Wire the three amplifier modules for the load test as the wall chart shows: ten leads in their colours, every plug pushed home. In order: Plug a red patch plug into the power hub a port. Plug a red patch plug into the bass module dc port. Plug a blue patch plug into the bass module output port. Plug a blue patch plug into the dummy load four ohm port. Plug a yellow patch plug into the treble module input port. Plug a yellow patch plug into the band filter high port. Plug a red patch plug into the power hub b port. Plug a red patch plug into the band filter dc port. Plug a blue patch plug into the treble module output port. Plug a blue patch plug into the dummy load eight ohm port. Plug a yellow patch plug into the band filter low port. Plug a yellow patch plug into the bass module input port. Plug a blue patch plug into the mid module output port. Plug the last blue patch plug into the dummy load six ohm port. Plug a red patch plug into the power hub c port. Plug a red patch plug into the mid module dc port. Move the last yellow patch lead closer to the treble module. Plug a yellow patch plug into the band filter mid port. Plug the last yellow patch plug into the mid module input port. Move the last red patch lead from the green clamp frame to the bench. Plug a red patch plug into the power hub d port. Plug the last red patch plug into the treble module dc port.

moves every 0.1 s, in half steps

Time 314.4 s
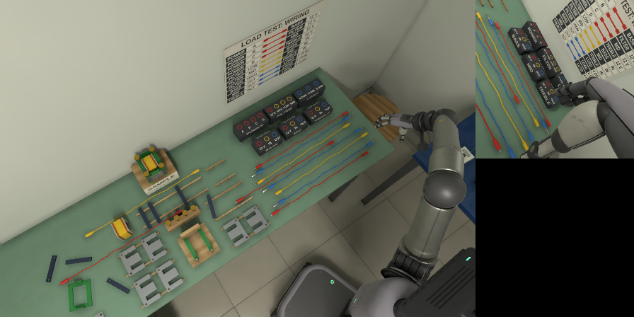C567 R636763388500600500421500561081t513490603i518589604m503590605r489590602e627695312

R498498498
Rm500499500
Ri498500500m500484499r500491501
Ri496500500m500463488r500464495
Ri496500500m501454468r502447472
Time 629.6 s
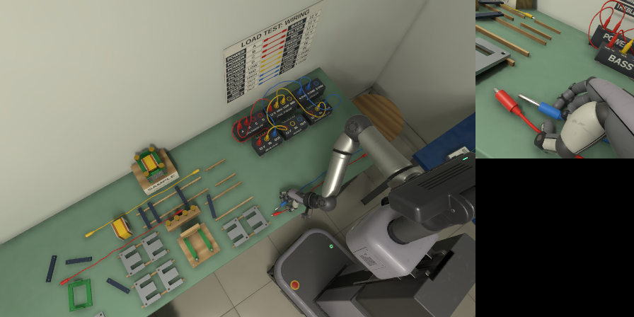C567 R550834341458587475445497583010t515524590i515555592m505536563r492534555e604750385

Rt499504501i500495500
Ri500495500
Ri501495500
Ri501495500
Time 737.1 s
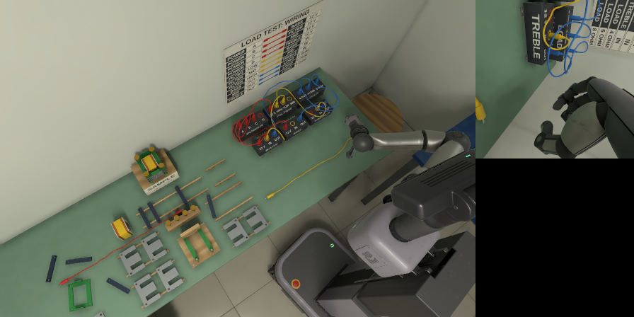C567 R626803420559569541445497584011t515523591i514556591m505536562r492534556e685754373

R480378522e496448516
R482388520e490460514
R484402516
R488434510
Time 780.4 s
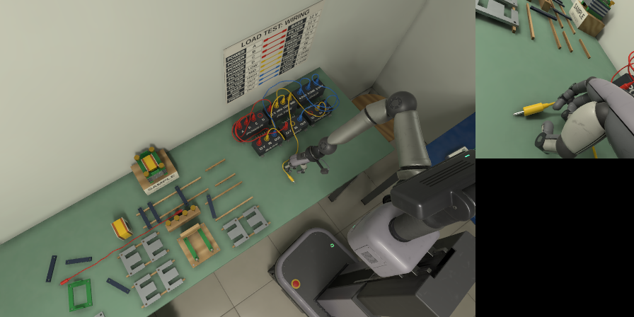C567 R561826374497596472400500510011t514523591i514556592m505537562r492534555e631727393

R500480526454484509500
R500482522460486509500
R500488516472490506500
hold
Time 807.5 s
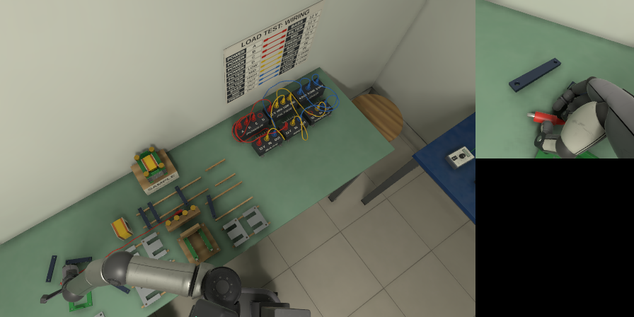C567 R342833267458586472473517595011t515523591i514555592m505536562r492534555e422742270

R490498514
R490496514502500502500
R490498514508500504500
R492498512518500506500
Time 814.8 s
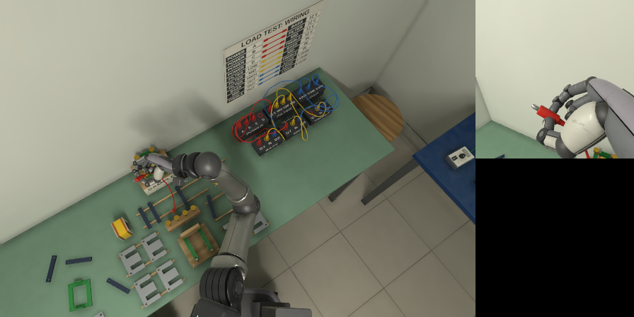C567 R435713325428549451437482575002t516527590i516546591m505538553r492536547e508767321

R518396506490496522500t501504498i500497499e484446522
R512386500490496520500m500500501e472438526
R508380494492496518500t500504498
R506376490492496518500i501496498
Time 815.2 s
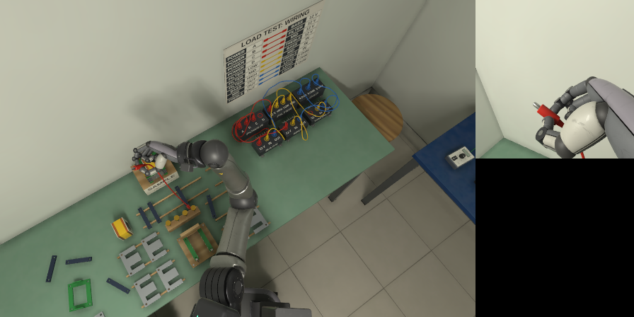C567 R438696326424538447437478575002t517528590i515547592m505537553r492536547e505758324

R504386488492496516500t500506498i501495497
R504402488494498514500t500505498m500500499
R502432490
R500460494498500506500t500504499i501496498
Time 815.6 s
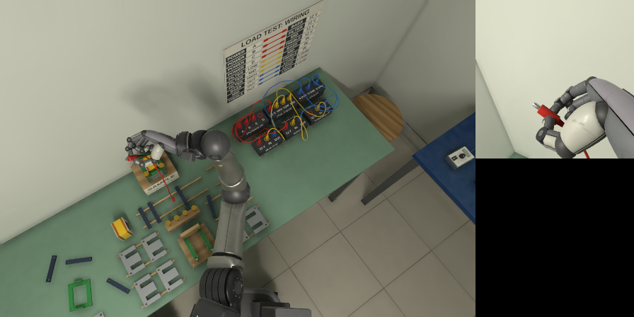C567 R439680325422530445438476574002t516528590i516547592m505538553r492536547e499747327

R500482496t499504499
Rm500500501
hold
hold
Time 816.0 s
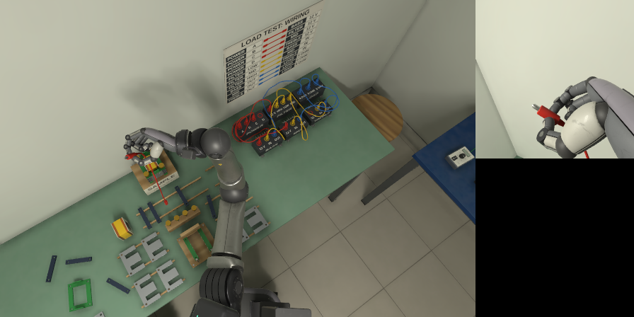C567 R439677325422529444438476575002t515528590i516547592m505537553r492536547e499746327

hold
hold
R496500496
hold
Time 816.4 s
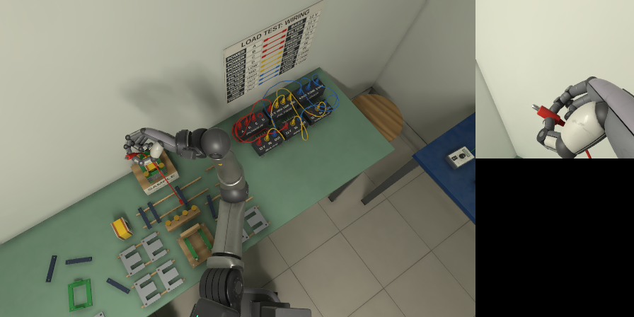C567 R439677325422529444438476575002t515528590i516547592m505537553r492536547e499746327

R494500496
R496500496
hold
hold
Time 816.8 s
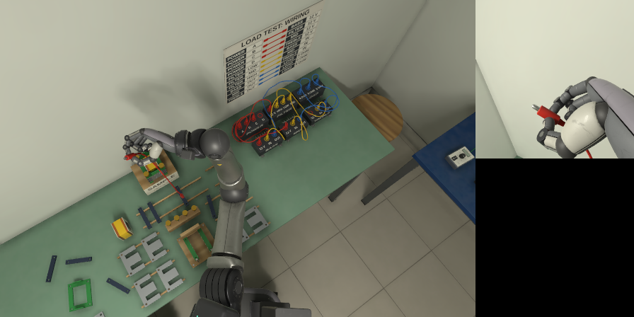C567 R438678324422529444438476575002t515528590i516547592m505537553r492536547e499746327

hold
hold
hold
hold
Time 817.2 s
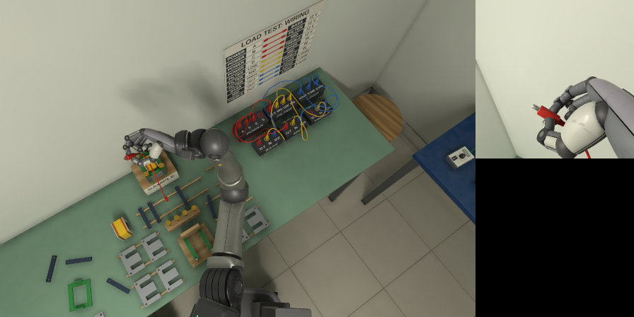C567 R438678324422529444438476575002t515528590i516547592m505537553r492536547e499746327

hold
hold
hold
hold
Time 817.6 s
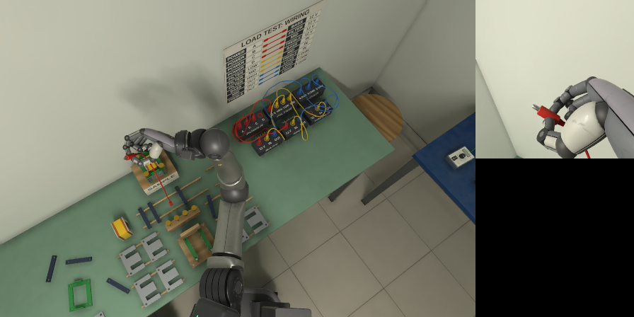C567 R438678324422529444438476575002t515528590i516547592m505538553r492536547e499746327

hold
hold
hold
hold
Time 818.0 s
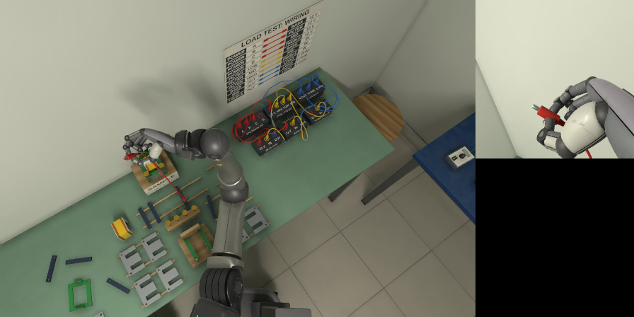C567 R438678324422529444438476575002t515528590i516547592m505537553r492536547e499746327

hold
hold
hold
hold
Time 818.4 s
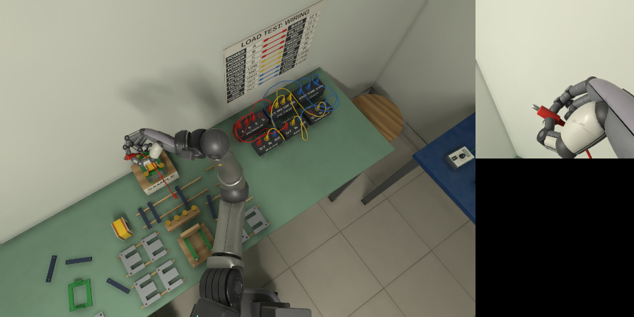C567 R438678324422529444438476575002t515528590i516547592m505538553r492536547e499746327

hold
hold
hold
hold
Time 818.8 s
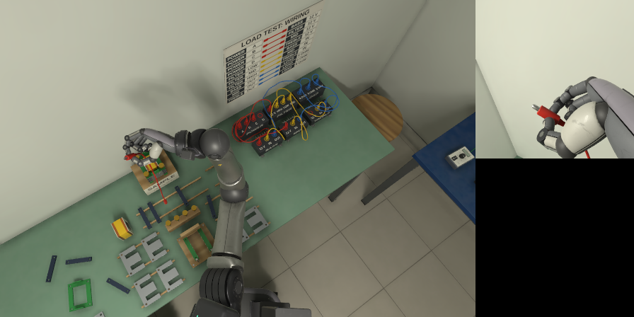C567 R438678324422529444438476575002t515528590i516547592m505537553r492536547e499746327

hold
Rt499503499i500495497
hold
hold
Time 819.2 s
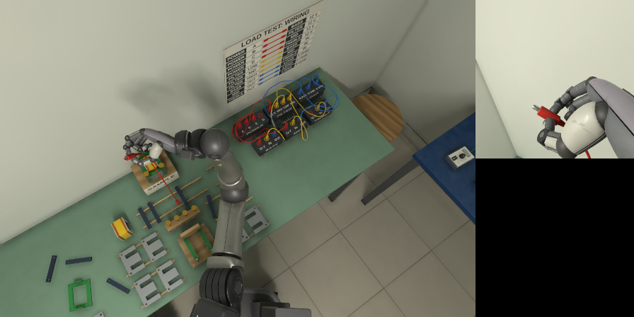C567 R438678324422529444438476575002t514527590i515547592m505537553r492536547e499746327

hold
B498497497
B494491491
B489484484
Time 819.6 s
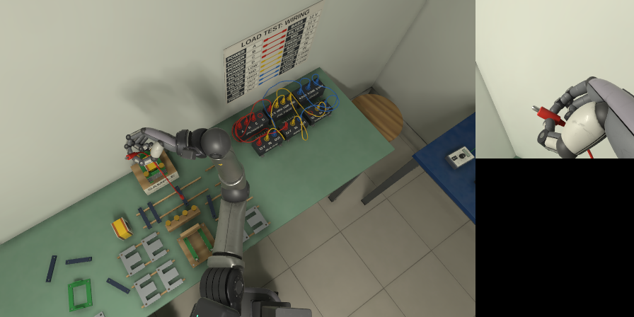C567 R440678326422529445439476575003t514527590i516546591m505537553r492536547e501746329

B483478477
B478471470
B474465463
B470460457
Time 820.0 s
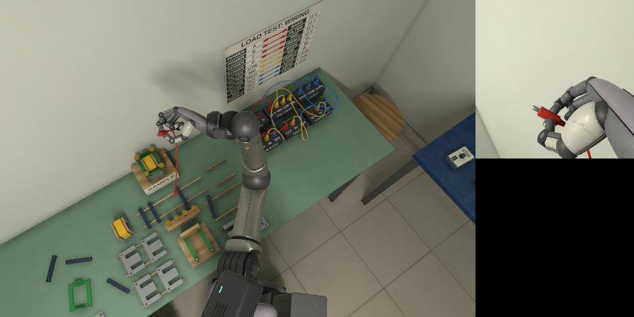C567 R458678343417529452445476580002t514527590i516546591m505537553r492536547e519746340

B466456452
B463452448
B460449445
B457446442
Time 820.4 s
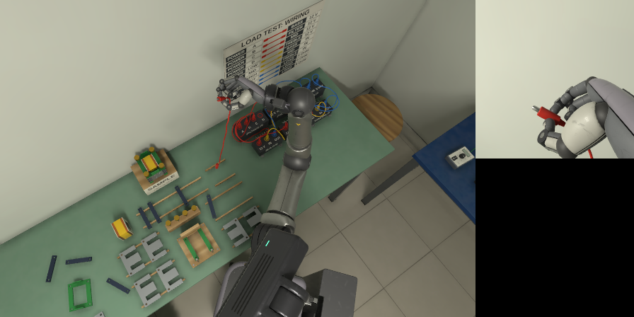C567 R489678364412529463456476586002t514527590i516546591m505537553r492536547e554746355

R502498496 B456443439
B455442437
B454442437
B454443438
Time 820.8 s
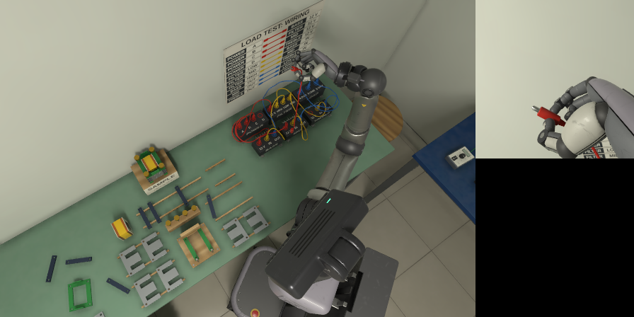C567 R542678390406529481474476594002t514527590i516546591m505537553r492536547e599746367

B456444439
B458446441
B460449444
B462452448
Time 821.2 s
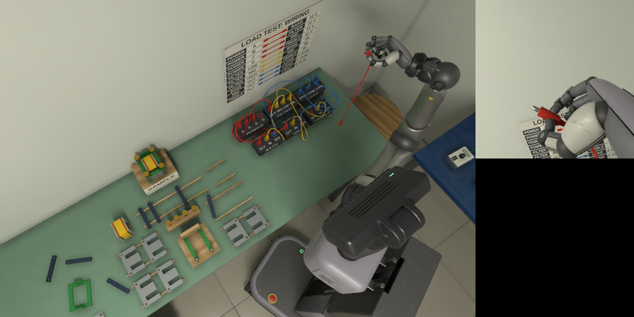C567 R591678403404529498491476597002t514527590i516546591m505537553r492536547e643746371

B466456453
B470460458
B474466463
B479471470
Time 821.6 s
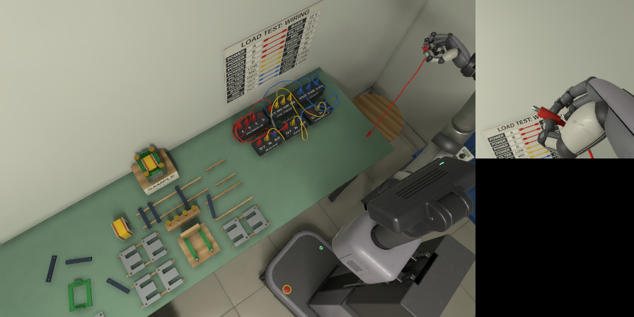C567 R629678406405529510503476597002t514527590i516546591m505537553r492536547e675746368

B484478477
B489484483
B494491490
hold
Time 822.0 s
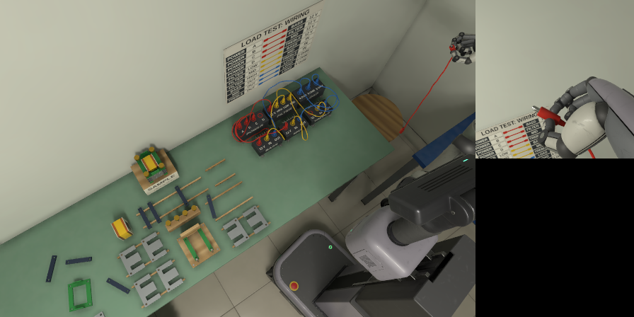C567 R644678407405529515508476597003t514527590i516546591m505537553r492536547e688746366

hold
hold
hold
hold
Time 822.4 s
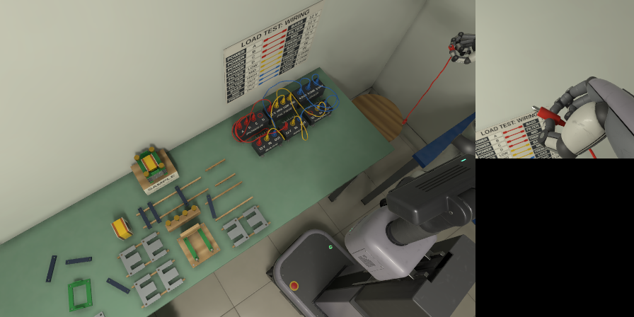C567 R643678407405529515508476597003t514527590i516546591m505537553r492536547e688746366

hold
hold
hold
hold
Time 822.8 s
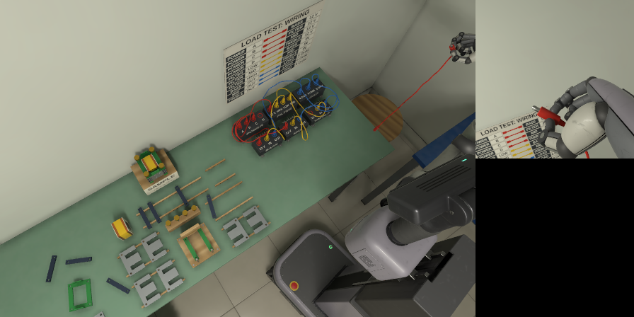C567 R643678407405529515508476597003t514527590i516546591m505537553r492536547e688746366

hold
hold
hold
hold
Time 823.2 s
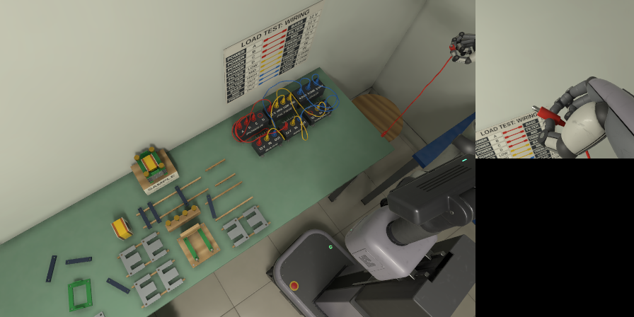C567 R644678407405529515508476597003t514527590i516546591m505537553r492536547e688746366

hold
hold
hold
hold
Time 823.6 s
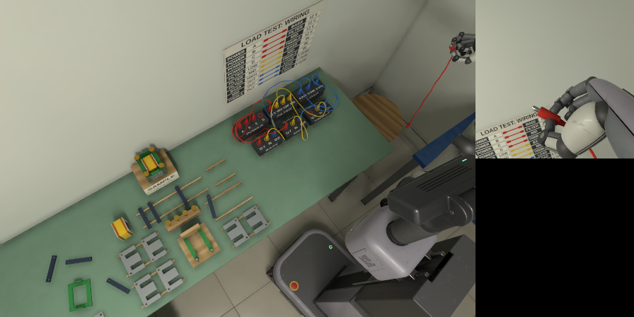C567 R644678407405529515508476597003t514527590i516546591m505537553r492536547e688746366

hold
hold
hold
hold
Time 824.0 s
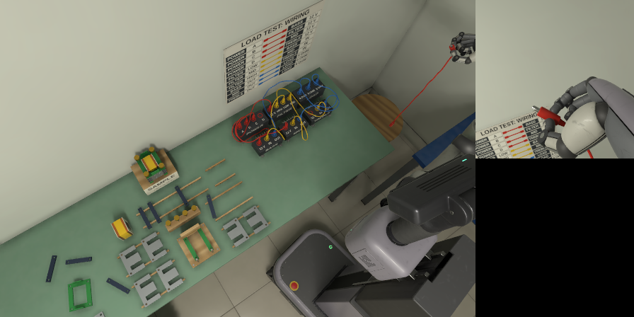C567 R644678407405529515508476597003t514527590i516546591m505537553r492536547e688746366

hold
Rt500505498i501496498
hold
hold
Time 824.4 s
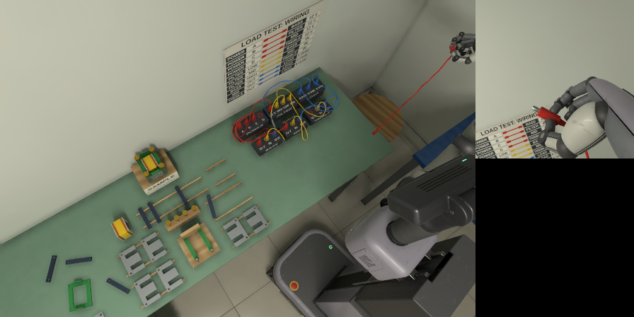C567 R644678407405529515508476597002t514527590i516546591m505537553r492536547e688746366

hold
hold
hold
hold
